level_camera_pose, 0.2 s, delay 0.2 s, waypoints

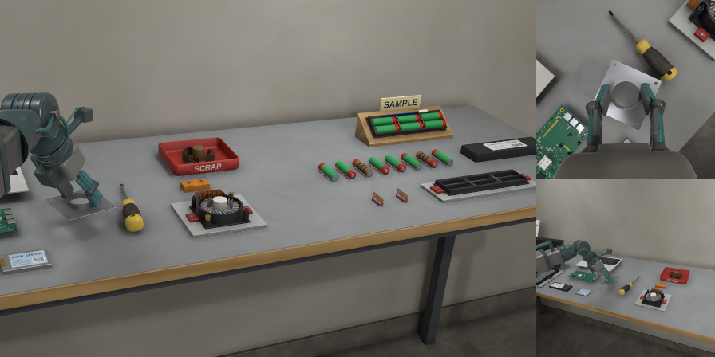R -293 631 1249, 21 84 51, 92 0 -38, 49. Camera 1501, 3 42 91, 100 -7 0
R427658562521584551592500462049

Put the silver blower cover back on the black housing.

R457655571528584547585501448041
